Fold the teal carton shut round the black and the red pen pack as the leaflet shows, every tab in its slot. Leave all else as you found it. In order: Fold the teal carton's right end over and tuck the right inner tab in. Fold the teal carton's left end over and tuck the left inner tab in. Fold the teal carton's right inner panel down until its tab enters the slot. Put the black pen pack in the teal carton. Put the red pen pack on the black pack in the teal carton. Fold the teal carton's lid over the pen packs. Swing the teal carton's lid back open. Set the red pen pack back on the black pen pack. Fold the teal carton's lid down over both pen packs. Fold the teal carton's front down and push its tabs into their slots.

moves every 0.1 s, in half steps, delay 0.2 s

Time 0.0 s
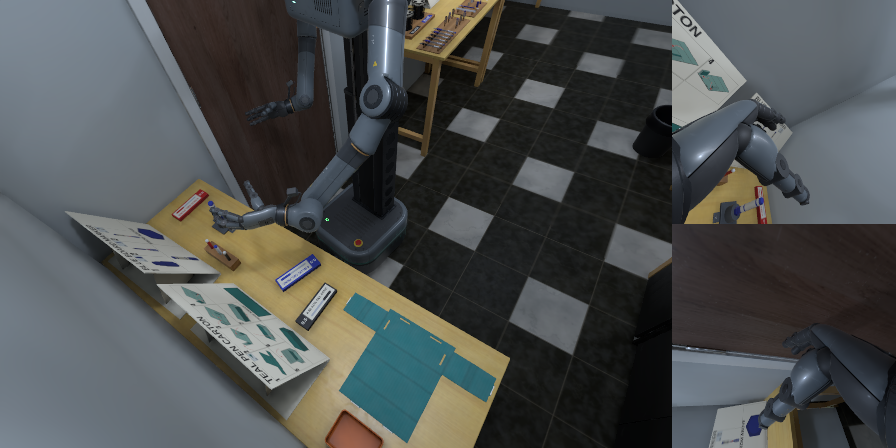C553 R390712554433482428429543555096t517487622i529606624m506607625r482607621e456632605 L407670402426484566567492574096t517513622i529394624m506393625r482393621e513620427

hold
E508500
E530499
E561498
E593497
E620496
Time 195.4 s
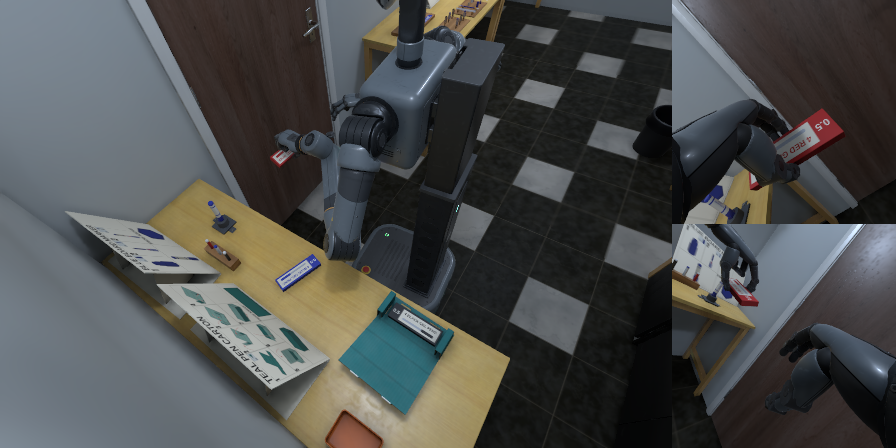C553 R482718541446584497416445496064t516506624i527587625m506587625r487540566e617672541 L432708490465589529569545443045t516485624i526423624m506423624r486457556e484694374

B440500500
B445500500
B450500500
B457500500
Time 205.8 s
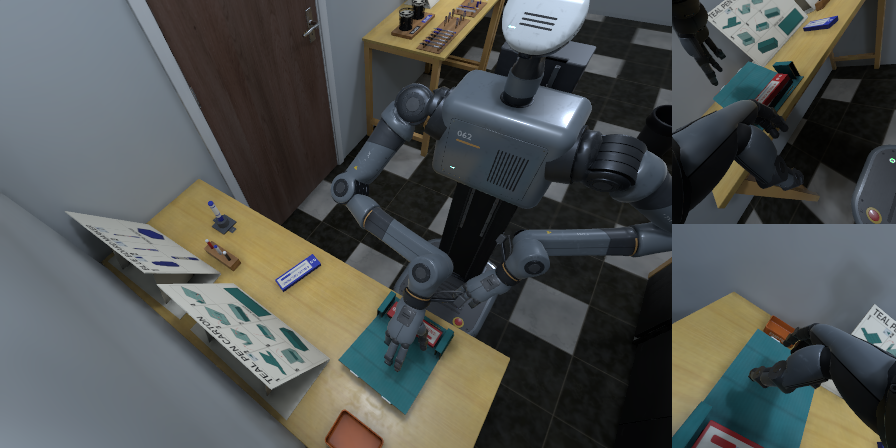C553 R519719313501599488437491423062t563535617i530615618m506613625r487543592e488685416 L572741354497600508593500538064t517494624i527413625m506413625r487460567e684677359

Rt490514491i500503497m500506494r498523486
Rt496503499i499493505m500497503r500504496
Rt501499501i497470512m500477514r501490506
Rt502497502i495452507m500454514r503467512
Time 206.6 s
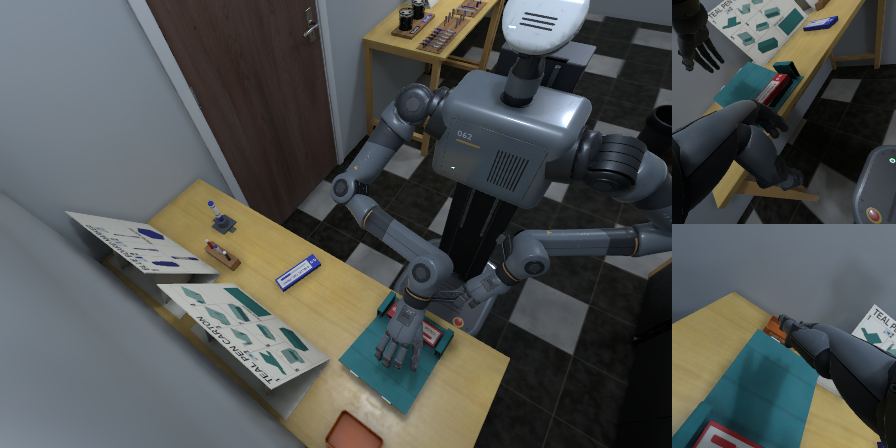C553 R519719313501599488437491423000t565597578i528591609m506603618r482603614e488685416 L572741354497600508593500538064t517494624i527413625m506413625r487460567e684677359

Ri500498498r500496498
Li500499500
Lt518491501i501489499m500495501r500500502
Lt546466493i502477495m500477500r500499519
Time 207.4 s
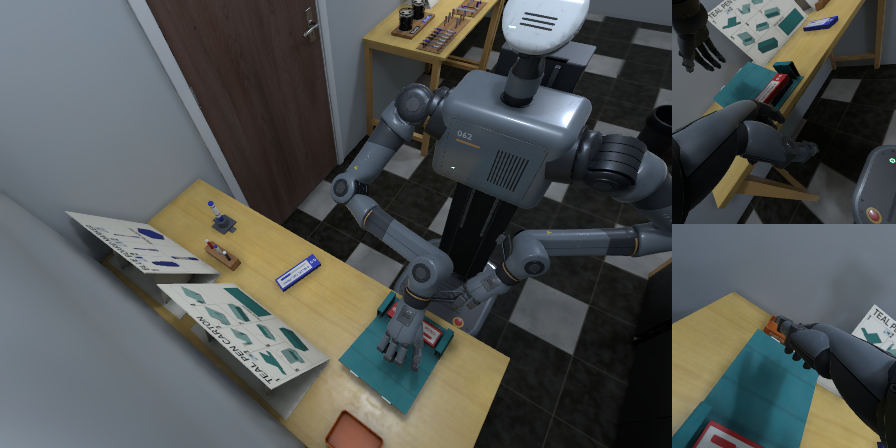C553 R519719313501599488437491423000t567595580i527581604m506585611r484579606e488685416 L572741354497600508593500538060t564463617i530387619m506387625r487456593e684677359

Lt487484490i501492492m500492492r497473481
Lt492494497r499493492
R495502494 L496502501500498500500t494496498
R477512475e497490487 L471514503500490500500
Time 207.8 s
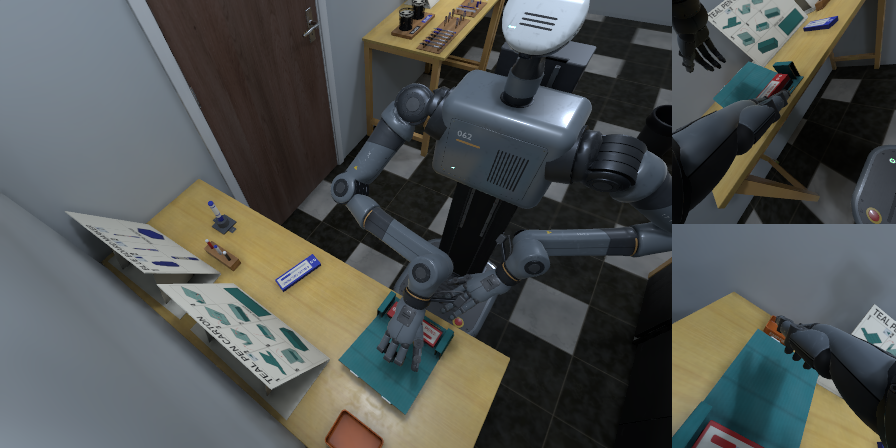C553 R519719313501599488437491423000t567595580i527581604m506585611r484579606e488685416 L572741354497600508593500538030t564400576i533360600m506348603r478358600e684677359

R460522453e498484478 L451528506500482500500t499499499
R450526445e501486473 L448532506500482500500
R449526443e506488472 L461534506500486500500
R452526444e509488470 L480530504t499500500
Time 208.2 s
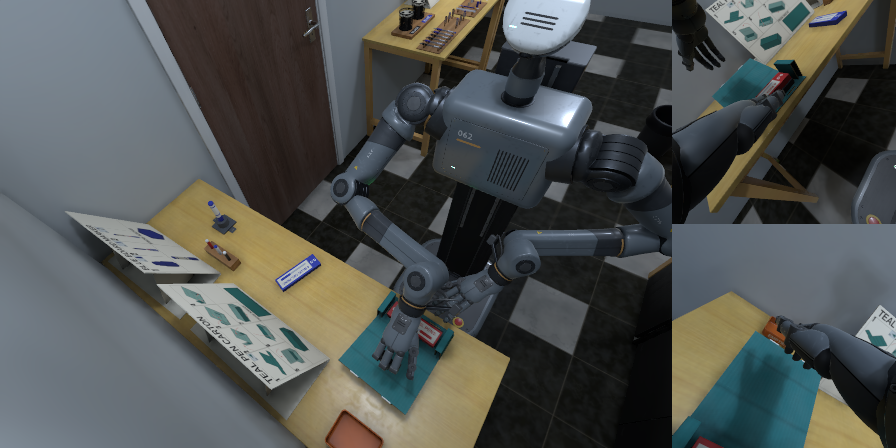C553 R514721307501599488437492423000t567595580i527581604m506585611r484579606e488683413 L566744355496600508590500545028t559397574i533357597m506347601r478356597e679685363

R455526447 L494524502
R462534453 L498522501
R467540462 L500520500500498500500r500501501
R480546478 L502524499m500502502
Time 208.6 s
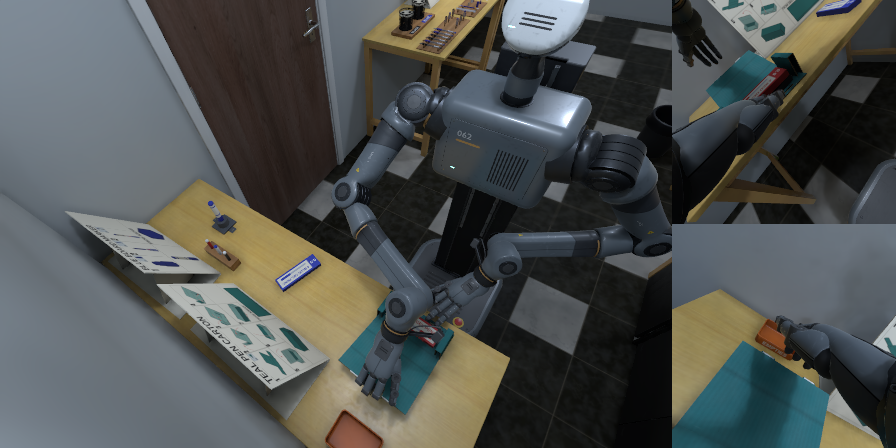C553 R503727295502599488437492423000t567595580i527581604m506585611r484579606e489680407 L561751355496600508587500550028t558397574i533357597m506347601r478356597e673692367

R492548491 L502528499r500501502
R497550497 L503532500m500504505r500501502
R501546502 L503532500m500505506
R508536509 L504526499r501504506
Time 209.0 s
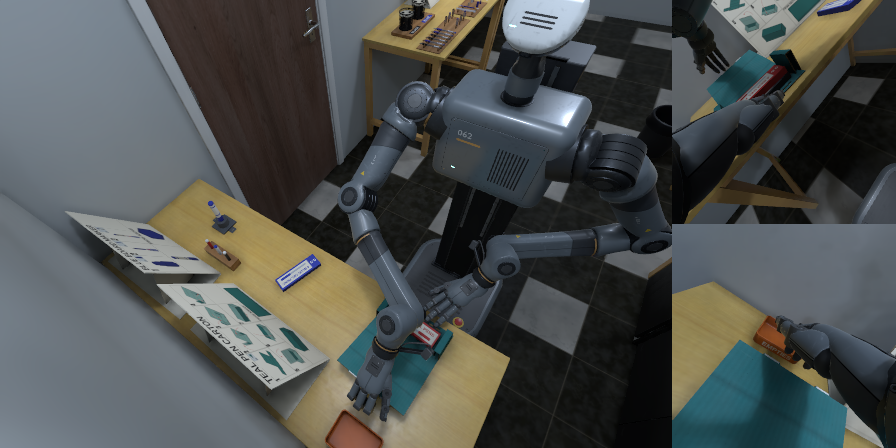C553 R499737290501599488437492423000t567595580i527581604m506585611r484579606e494681403 L560754355493600505586503551031t558397574i533357597m506342595r478352592e673693370

R515524519
R519508523e491508520 L504518499m500509512r501506509
R520498525e487504518 Lm500511514r501509512
R518488522 L504518499510500490500m500512515r501510512
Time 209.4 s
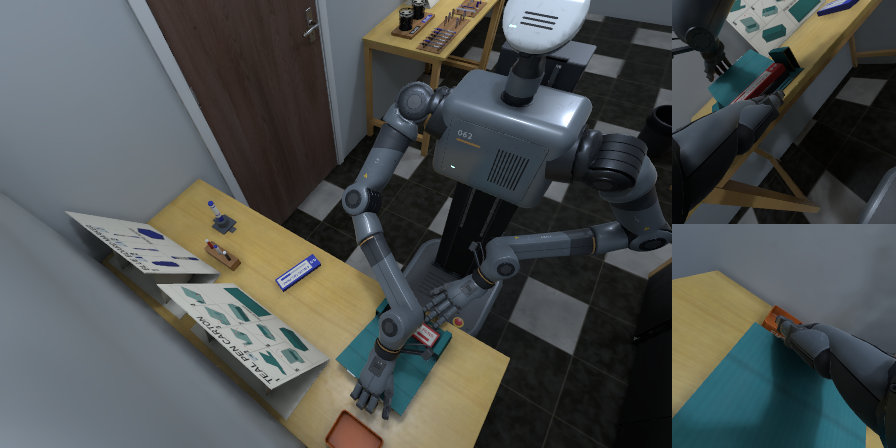C553 R501744292501599488437491423000t567595580i527581604m506585611r484579606e496684404 L560756355491600503586506550032t558397574i533357597m506339591r477349589e673693371

R514480517 Lm500513516r501510512
R506484508 Lm500513516r501509511
R504490505i500498500 Lm500513515r501510511
R508480509 Lm500514516r501510511
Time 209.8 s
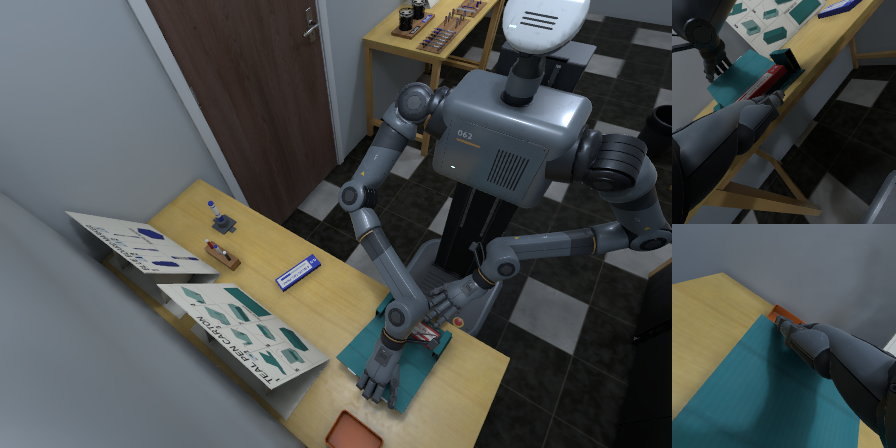C553 R505741297501599487437491423000t567595580i527582604m506585611r484579606e493685408 L560755355490599502586508550031t558397574i533357597m506342594r478353593e673693372

R513470516 Lm500516517r501510511
R514462517i500497500 Lm500517518r501510510
R515458519 Lm500518517r501509508
R520454525 L509526505m500518517r501510509
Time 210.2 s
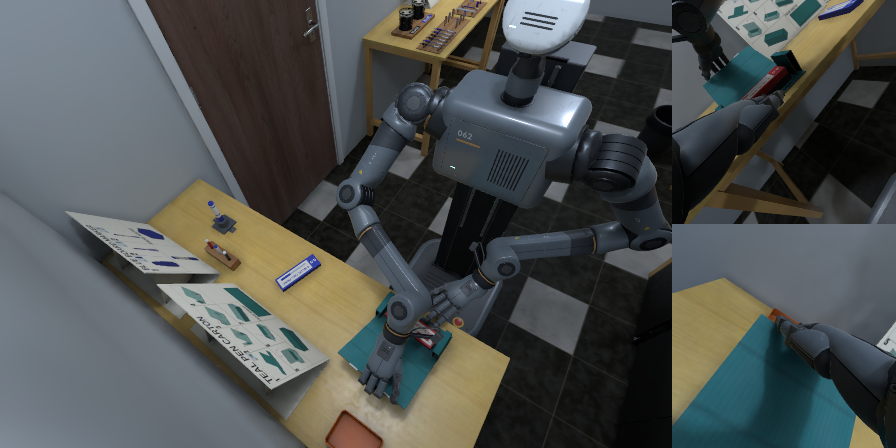C553 R506736299501599487437491423000t567595580i527582604m506585611r484579606e491684410 L559755355489599502586509550030t558397574i533357597m506344597r478355596e673693372

R525450531e483492514 Lr501508507
R532448536 Lm500519518r501510509
R538450544i500499500 Lr501509508
R543456553502500499500 Lm500520519r501510509
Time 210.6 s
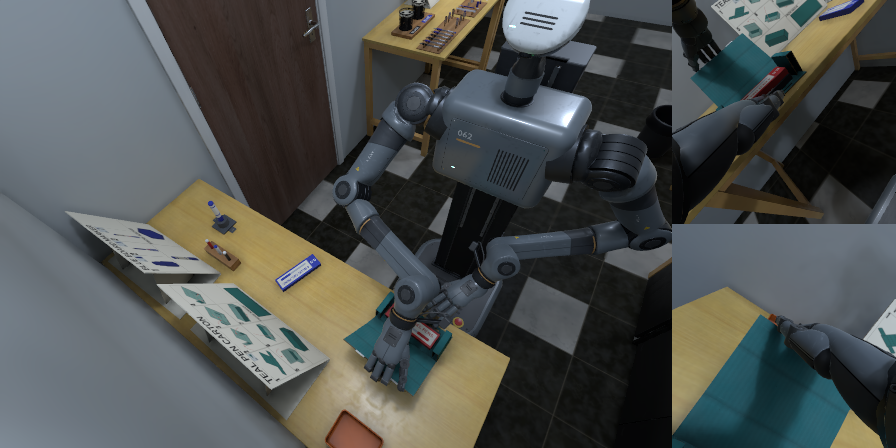C553 R511726305501599487437491423000t567595580i527580605m506585611r484579606e488684413 L559755355489599501586509550030t558397574i533357597m506344598r478354595e673693372

R548462559503498497500i500499500 Lm500521519
R553470565507498497500e498508517 Lm500522520r501510510
R555478569509500495500i500499500e501508514 Lr501511511
R555488569508500494500 Lm500523520
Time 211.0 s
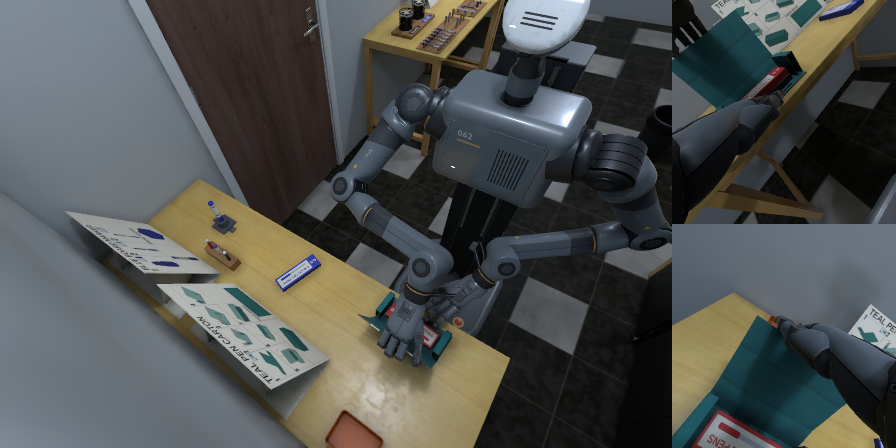C553 R519717315502599487437492423000t567595580i527580605m506585611r484579606e487685418 L559755355489599502586509550030t558397574i533357597m506344598r478355594e673693372

R554502567509498492500 Lr501511511
R549516561511498494500 Lm500524521r501511512
R540528550509500495500i500500499
R529544539506500495500e506514523 Lm500524521r501511512
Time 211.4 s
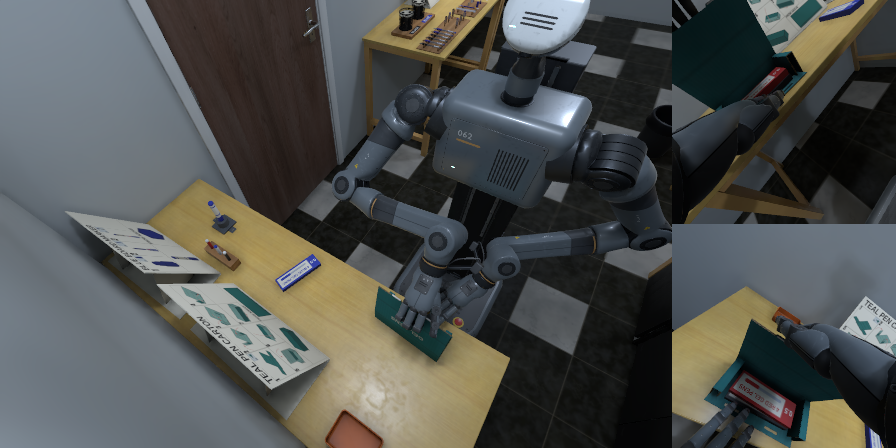C553 R533713332507600493438499422000t567595580i527580605m506585611r484579606e489688423 L559754355488599502586509550029t558397574i533357597m506345599r478355595e673693372

R518554529505500496500i500501500r500498500e501510527 Lm500524521r501512512
R508560519e503508526 Lm500525521
R502558512
R499538506r500499500 Lr501511512
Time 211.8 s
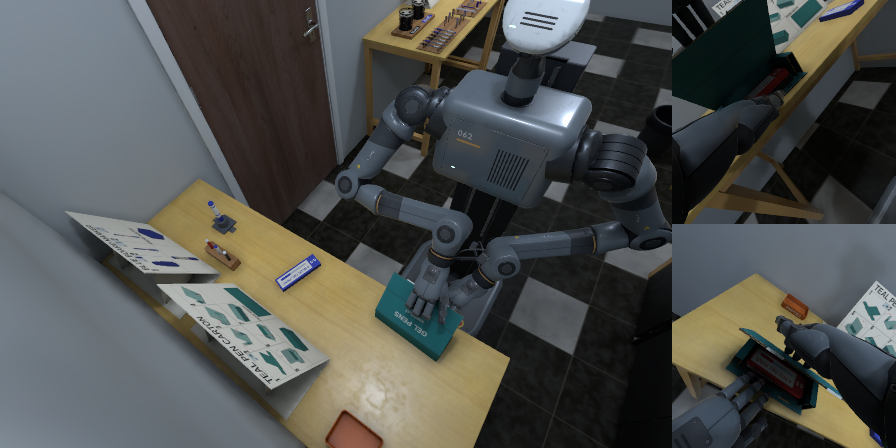C553 R540721342509600498438504422000t567595580i527580604m506585611r484580605e490692428 L559754355488599501586509550029t558397574i533357597m506346600r478356596e673693372

R497516500502500499500r500500501 Lm500525521
Rr500501500
Lm500526521r501513512
Rm500502502 Lr502513512e490504462
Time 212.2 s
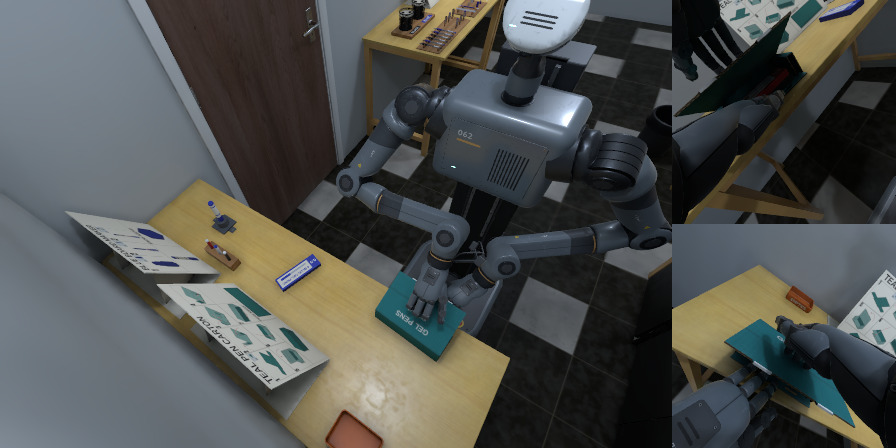C553 R541728344510600498438504422000t567595580i527581605m506583610r484578606e491693431 L559754355488599501586510550029t558397574i533357597m506346600r478356598e673693372

Le489496432
Rm500502502 Lr501511510e486488406
L510532502e480484395
Le473482393
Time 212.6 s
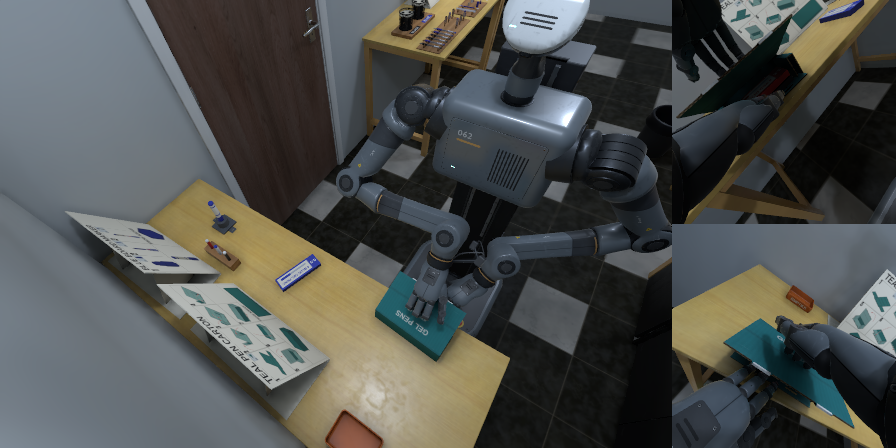C553 R541728344510600498438505422000t567595580i527581605m506584610r484579606e491693431 L559754355488599501586510550028t558397574i533357597m506347602r478357599e673692368

Lm500516511r500501501e466480394
L502524496m500513509r500497497e464476401
Lm500512508r500496496e459474407
Lm500510508r500496496e457472411
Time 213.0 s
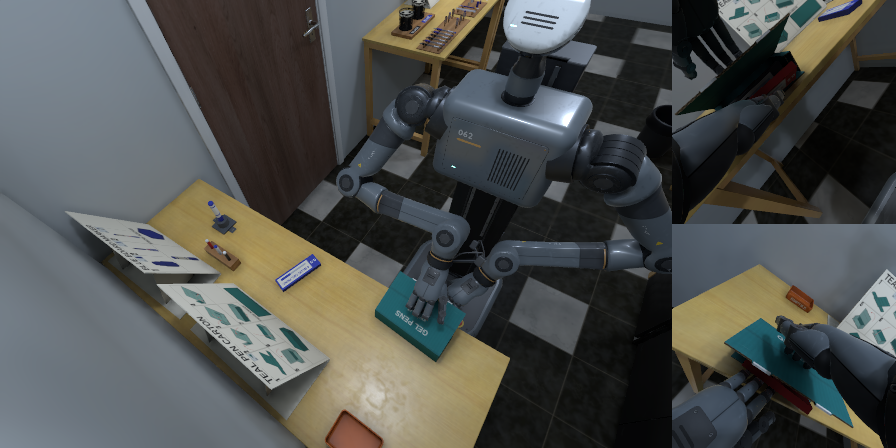C553 R541728344510600498438505422000t567595580i527581605m506585611r484579606e491693431 L560755356489599502586509550024t558397574i533357597m506356610r479365606e672687351

Lm500509507r500497496e454472417
R492506499502496499500m500499500 L503516495m500508507r500498498e458472429
R483508504500486497500 L507500497m500507506r500496496e475474450
R473510511499478496500 L514484499510504487500m500506506e496470470
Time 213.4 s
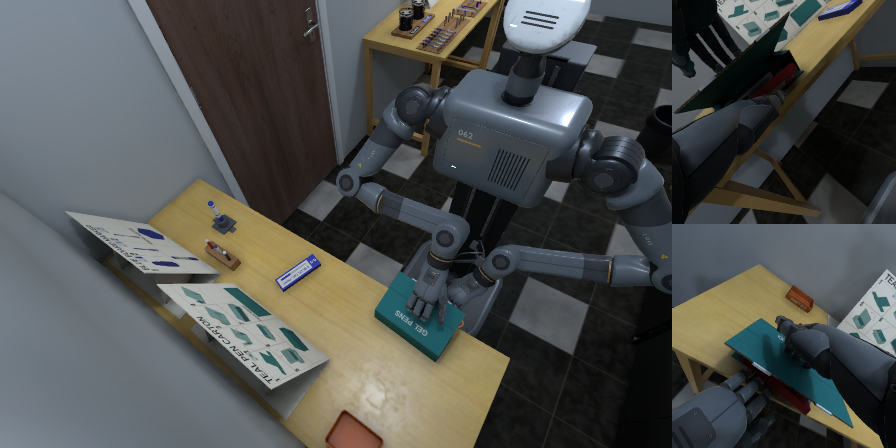C553 R541728344510600498438505422000t567595580i527581605m506586611r484579606e491693431 L560755356489599503586508551025t558397574i533357597m506354608r479360602e666682336

R471510515499474496500 L530476499508508488500r500497497
R473510517499474496500 L547474498507514492500m500501501
R473510517499474496500 L562480494502522496500m500496496
R474510516499474496500 L569488490500526497500m500492493
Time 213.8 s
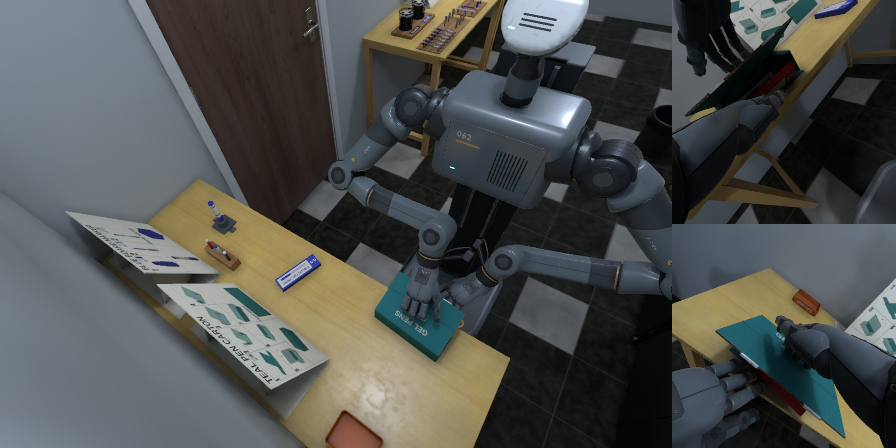C553 R537729346512599499448505415000t567595580i527581605m506585611r484579606e485688438 L562753356493600506587503549023t558397574i533357597m506357611r478357598e666675330

R471512515500474497500 L570492485502526499500m500491491
R471512515500474497500 L568488476502526499500e532404495
R471512515499476496500 L562482465502524499500e521402494
R470514514499476496500 L553476455502520499500
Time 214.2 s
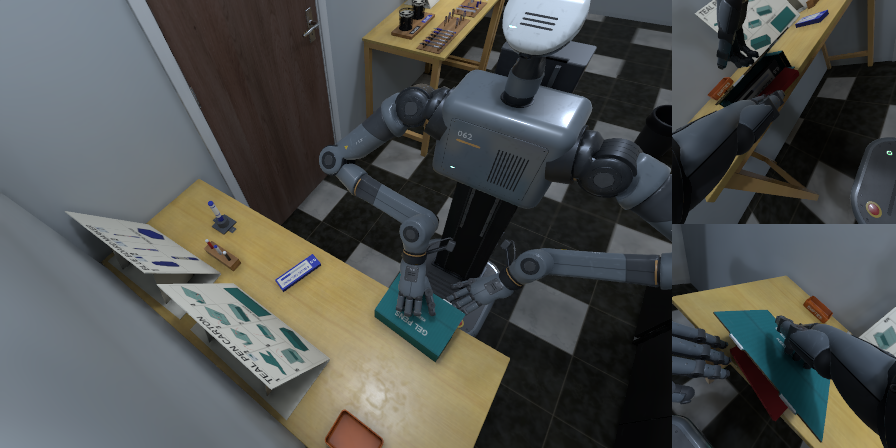C553 R531731350514599501469505405000t567595580i527581605m506585611r484579606e478681446 L578748354497600508595501532027t558397574i533357597m506351606r478356597e676657329

R469514509501474494500m500499500 L543468448500516500500m500499499
R468516505501474494500e476454509 L525460449500508500500
R467518501501476494500 L499452454502498499500
R466518499501476494500 L473444460502490499500
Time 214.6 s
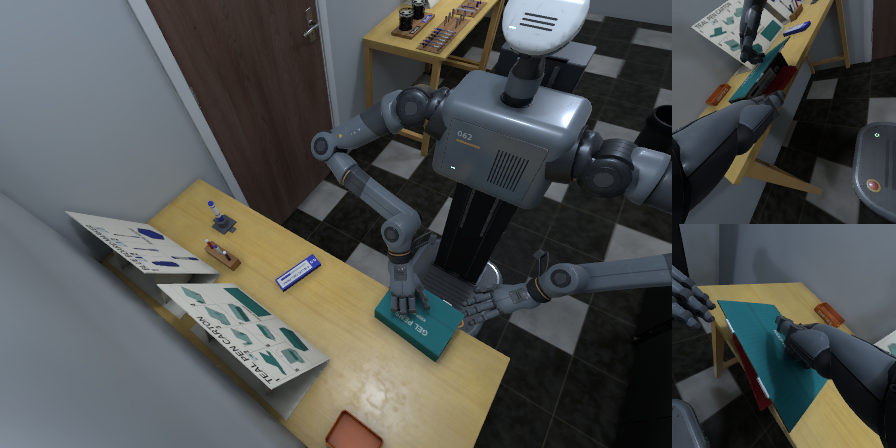C553 R527732352516599503485505401000t567595580i527581605m506585611r484579606e473673452 L589744346498600508598500517028t558397574i533357597m506348602r478356597e680637329

R466518499501476494500m500501502 L460444466500486500500
R470516498501480494500m500502502 L463454476500486500500
R480510498500490497500 L481476489
Rm500503502
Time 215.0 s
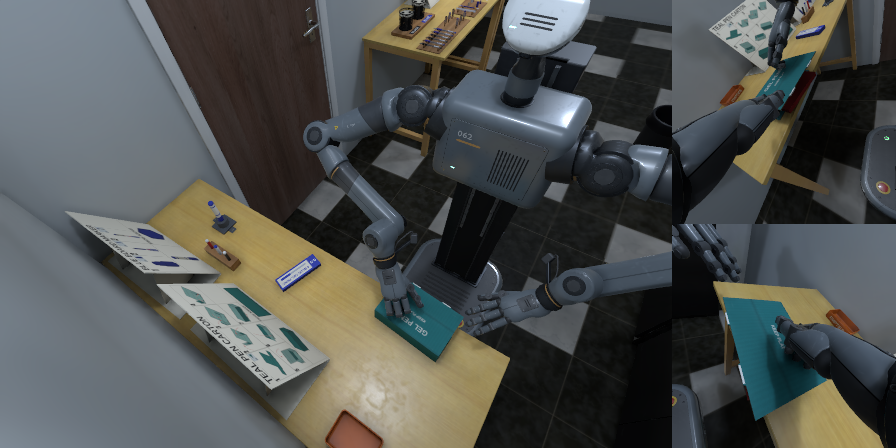C553 R520735353519598506507505400000t567595580i527581605m506583610r484579606e469664452 L586731335498600509598500521028t558397574i533357597m506347601r478356597e679626329

Rm500504503
hold
hold
Rm500505503
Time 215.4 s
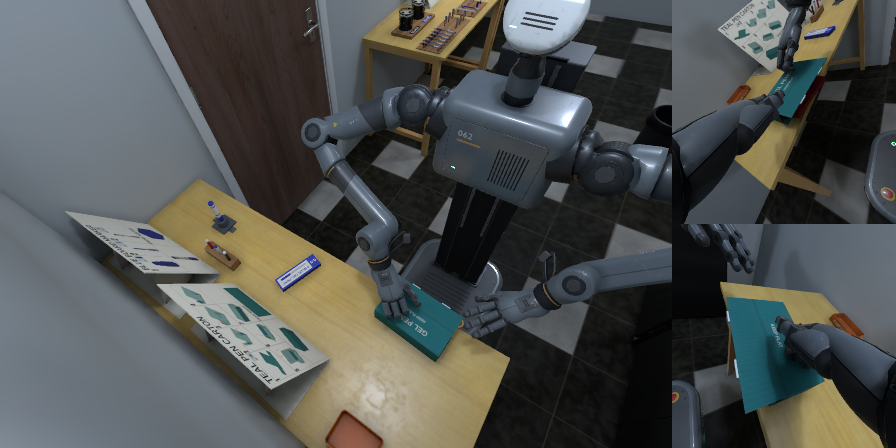C553 R519736353520598506512504401000t567595580i527581605m506583610r484579605e468662452 L584728334497600509597500525028t558397574i533357597m506347601r478356597e678625329

Lt507504503i500503504m500502502
Lt521526517i499511512m500509509r500504504
Rm500506504 Lt517556535i497526521m500525518r501513512
Rr500499500 Lt488580544i497527519m500532517r502521516
Lt443588532m500533512r502523515
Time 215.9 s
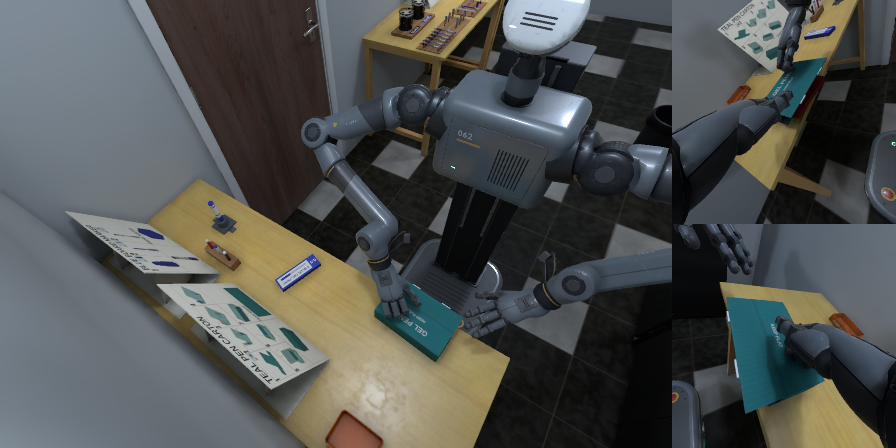C553 R519736353520598506512504401000t567595580i527581605m506583610r484579605e468662452 L584728334497600509597500525032t568404579i533361602m506350605r478357598e678625329

Rm500506504 Lt447557515i499513507m500521506r502522512
Rm500507504 L497500497t463532500r502516507
Lt485513496
Rr500501500 Lm500501500
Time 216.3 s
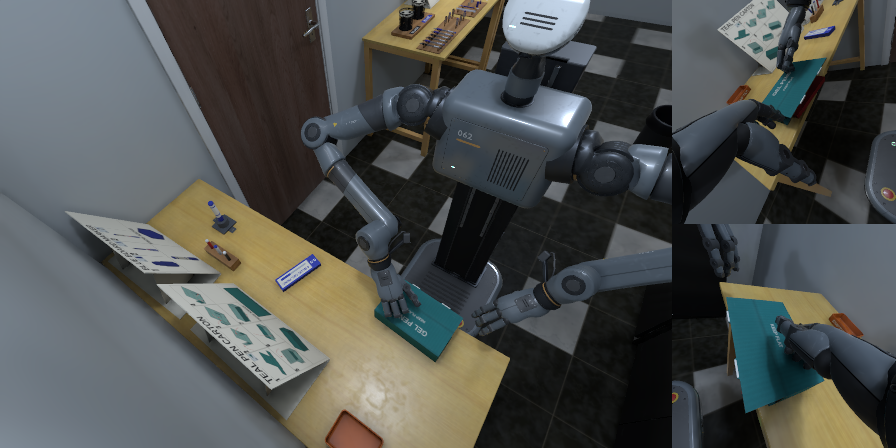C553 R519735353520598506512504401000t567595580i527581605m506584610r484578605e468662452 L584728334497600509597500525094t532500626i530389621m506389624r481384617e678625329

hold
Rm500508503
hold
hold
hold
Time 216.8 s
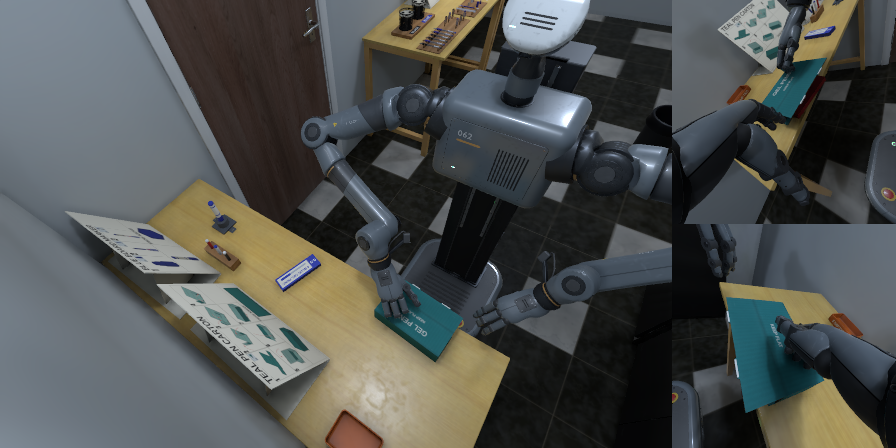C553 R518735353520598506512503401000t567595580i527581605m506584611r484579605e468661452 L584728334497600509597500525096t517513622i529394623m506393625r482393621e678625329

Rm500508504
hold
R496512498504500499500
hold
hold
hold
hold
hold
hold
hold
hold
Rm500509504
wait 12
Rm500510504
hold
hold
hold
hold
hold
hold
hold
hold
hold
Rm500510505
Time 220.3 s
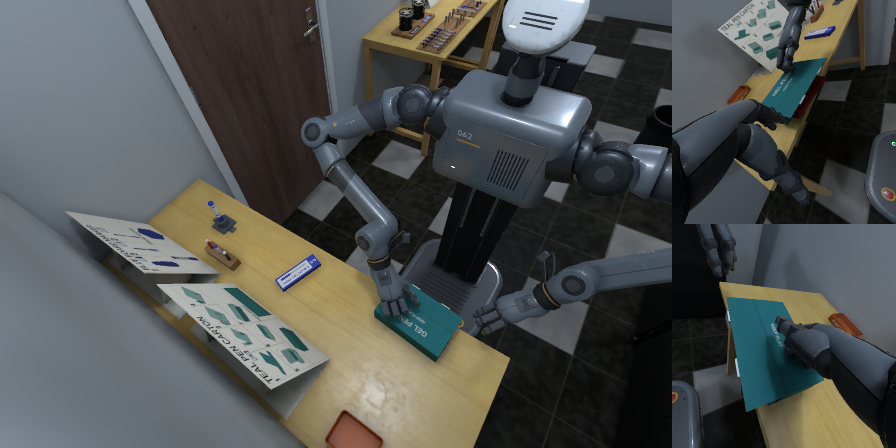C553 R518735353520598506512504401000t567595580i527581605m506585611r484579605e468661452 L584728334497600508597500525096t517513621i529394623m506393625r482393621e678625329

hold
hold
hold
hold
hold
hold
hold
Rm500509504
hold
hold
hold
hold
Rm500509503
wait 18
R492506496504502499500m500508504
R488498494
R487492493504502499500
R488488492502504499500
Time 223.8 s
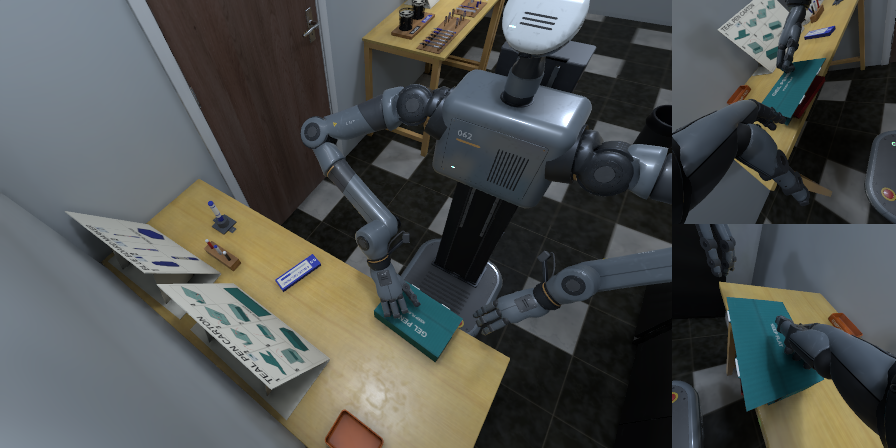C553 R518735353520598506512504401000t567595580i527581605m506585611r484579605e468661452 L584728334497600508597500525096t517513621i529394623m506393625r482393621e678625329

R484480490m500503501
R484476490m500501501
R481470489
R480464488m500497500
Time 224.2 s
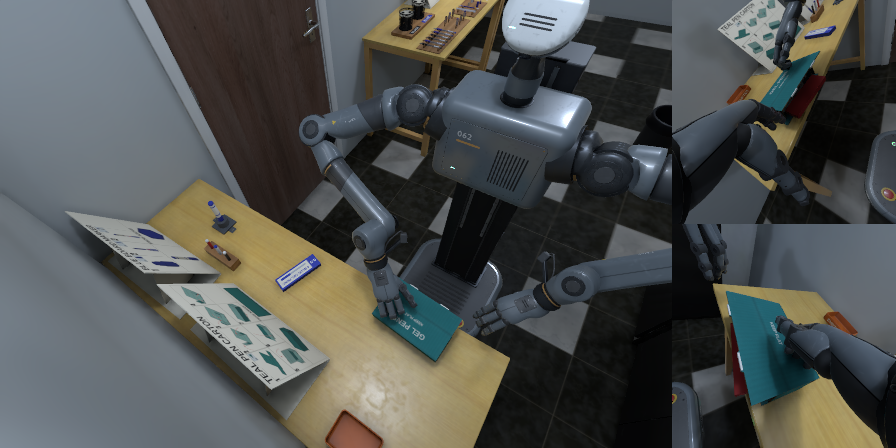C553 R516733352520598507510505401000t567595580i527581605m506591614r484579605e467659452 L584728334498600509597500525096t517513621i529394623m506393625r482393621e678625329

R478458489m500494498
R474452493m500494497
R468450498493502501500m500495497
R460450504486504498500
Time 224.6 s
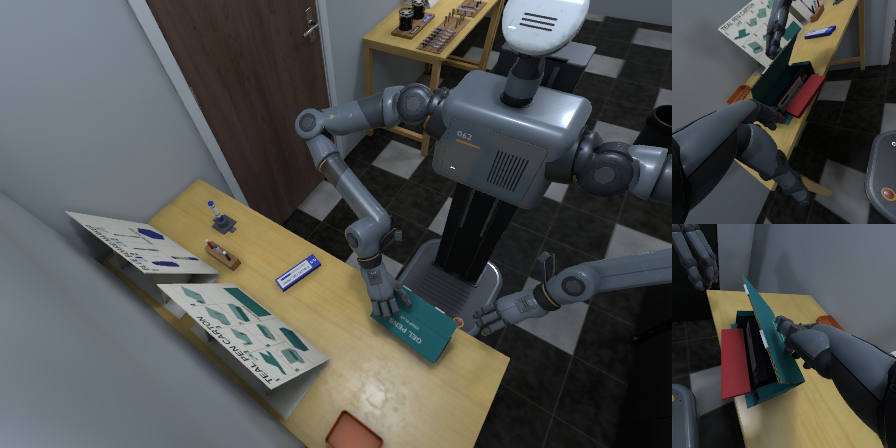C553 R511724349520598507510505401000t567595580i527581605m506589614r484579605e465653451 L584728334498600509597500525096t517513621i529394623m506393625r482393621e678625329

R450454517480504498500
R440460531475504497500
R432476547472506497500
R425490560470506498500
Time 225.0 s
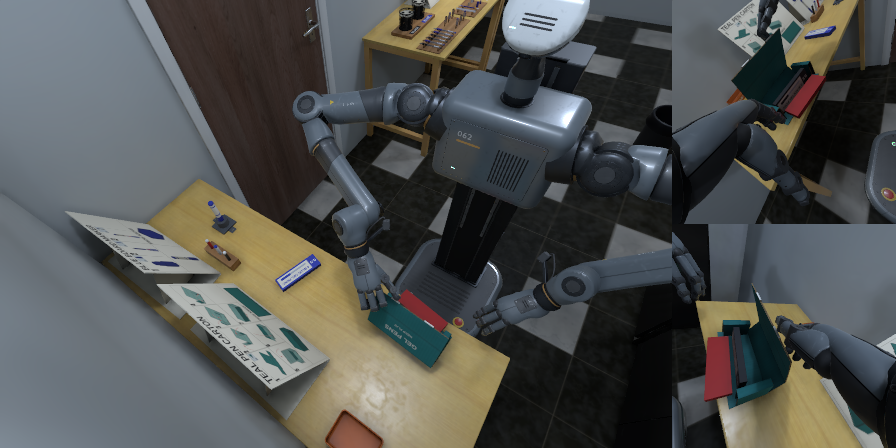C553 R502713350521598497507495400000t567595580i527581605m506585611r484579605e465643459 L584728334498600509597500525096t517513621i529394623m506393625r482393621e678625329

R423496567470506498500
R429496565473506499500
R459500541486502498500
R487502513496500498500
